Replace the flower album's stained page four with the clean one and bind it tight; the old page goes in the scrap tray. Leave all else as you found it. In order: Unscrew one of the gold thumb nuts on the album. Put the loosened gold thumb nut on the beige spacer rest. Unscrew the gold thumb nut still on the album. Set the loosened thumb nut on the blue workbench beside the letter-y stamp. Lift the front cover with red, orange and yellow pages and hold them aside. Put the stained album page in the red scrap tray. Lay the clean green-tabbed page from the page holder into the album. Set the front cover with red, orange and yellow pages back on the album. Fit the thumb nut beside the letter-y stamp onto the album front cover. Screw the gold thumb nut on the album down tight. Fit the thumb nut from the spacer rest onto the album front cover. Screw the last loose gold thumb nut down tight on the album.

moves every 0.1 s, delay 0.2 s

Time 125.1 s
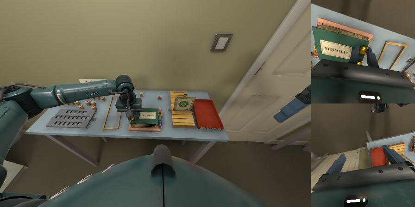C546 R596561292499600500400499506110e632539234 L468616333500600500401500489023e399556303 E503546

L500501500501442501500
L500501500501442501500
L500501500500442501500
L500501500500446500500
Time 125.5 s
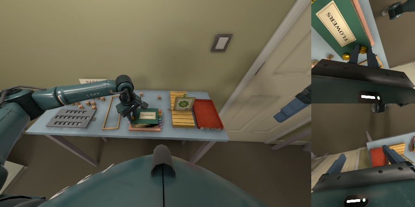C546 R596561292499600500400499506110e632539234 L468615333500600500442500419023e399558303 E503546

L500501500500465500500
L500501500500485500500
hold
hold
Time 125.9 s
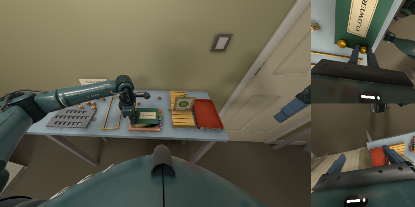C546 R596561292499600500400499506110e632539234 L468615333500600500508500400023e400560302 E503546

L500500500500501500510
L500500500500505500508
L500499500500524500500
L500499500500544500500
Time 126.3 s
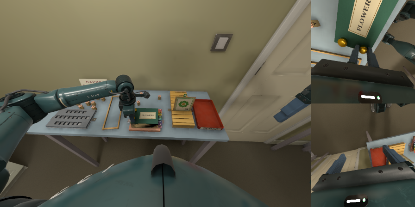C546 R596561292499600500400499506110e632539234 L468615333500600500512500401029e400561302 E503546

L501500500500556500500e499491502
L500500500499558500500
L500500500499558500500
L500500501499558499500
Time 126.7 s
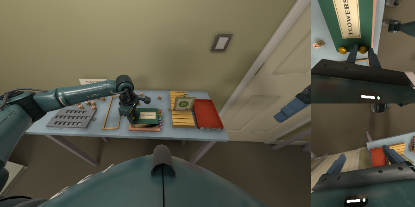C546 R596561292499600500400499506110e632539234 L468615333500600500460500408031e400559303 E503546

L500500500499559499500
L500500500500558499500
L500500500500558499500
L500500500500558500500
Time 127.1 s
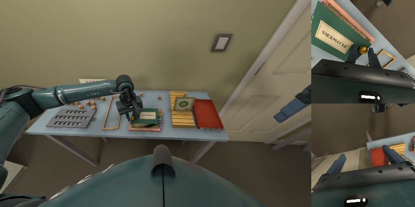C546 R596561292499600500400499506110e632539234 L468615333500600500405500468031e399556303 E503546

L500500500499558500500e500492502
L500500500499558500500
L500499501500559499500
L500500500500559499500
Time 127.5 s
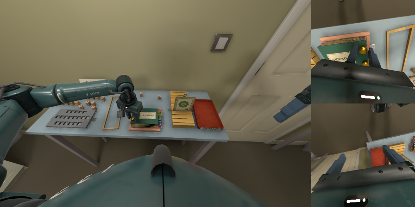C546 R596561292499600500400499506110e632539234 L468616333500600500412500548031e399554304 E503546

L500500500499558500500
L500500500499558500500
L500500500499558500500
L499500500500558499500
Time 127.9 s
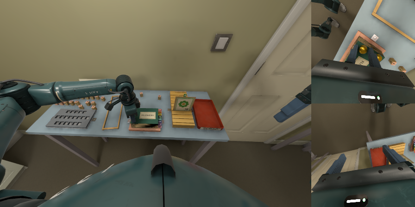C546 R596561292499600500400499506110e632539234 L468615333500600500477500597031e399552304 E503546

L500500500500559499500e500493501
L500500500499558500500
L500500500499558500500
L500500500499558500500
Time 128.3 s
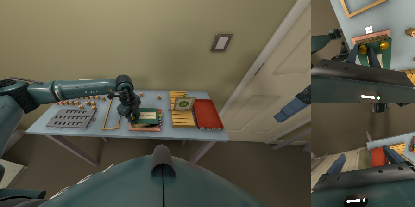C546 R596561292499600500400499506110e632539234 L468615333500600500557500582031e399551304 E503546

L500500500500558499500
L500500500500558499500
L500500500499559500500
L500500500499559500500
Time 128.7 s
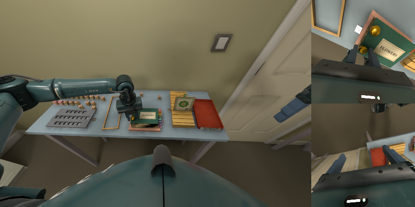C546 R596561292499600500400499506110e632539234 L468615333500600500599500513031e400549305 E503546

L500500500499558500500e500493501
L500500500500554500488
L500500500500535500500
L500501500500510500500
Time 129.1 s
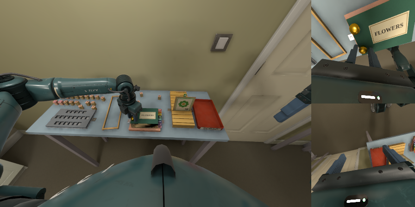C546 R596561292499600500400499506110e632539234 L468615333500600500576500435031e400547305 E503546

L500501500500479500500
L500501500500456500500
L500501500500444500500
L500501500501442500500
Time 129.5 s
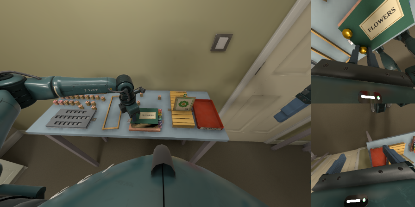C546 R596561292499600500400499506110e632539234 L468615333500600500563500422023e400547305 E503546

L500501500501441500500
L500501500501441501500
L500501500500441501500e500501500
L500501500500441501500
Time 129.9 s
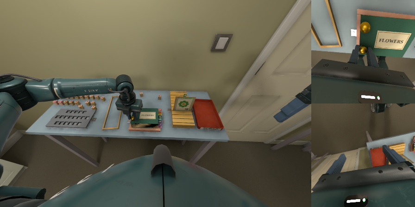C546 R596561292499600500400499506110e632539234 L468615333500600500600500492023e399549305 E503546

L500501500501442501500
L500501500501442501500
L500501500500442501500
L500501500500441500500
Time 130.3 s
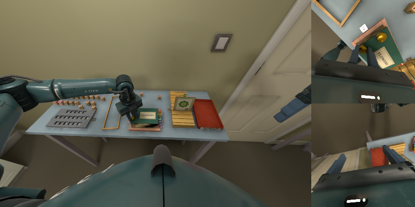C546 R596561292499600500400499506110e632539234 L468615333500600500573500568023e399550305 E503546

L500501500501441500500
L500501500501442501500
L500501500500442501500e501503500
L500501500501442501500
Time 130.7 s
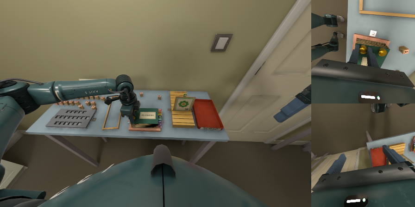C546 R596561292499600500400499506110e632539234 L468615333500600500498500600023e399552304 E503546

L500501500501442500500
L500501500501442500500
L500501500501441501500
L500501500501441501500e501503500
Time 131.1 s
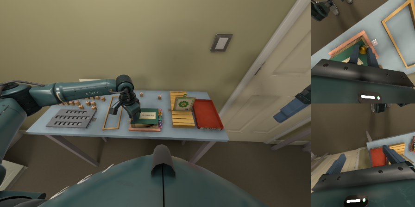C546 R596561292499600500400499506110e632539234 L468615333500600500425500566023e399554304 E503546

L500501500501442501500
L500501500501442501500
L500501500500441501500
L500501501500441500500
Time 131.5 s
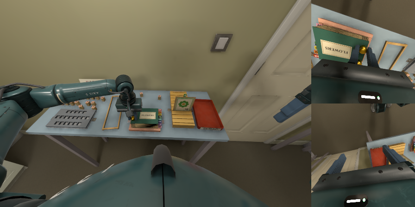C546 R596561292499600500400499506110e632539234 L468615333500600500401500489023e399556303 E503546

L500501501500442501500
L500501500501442501500e500504499
L500501500501442501500
L500501500500446500500
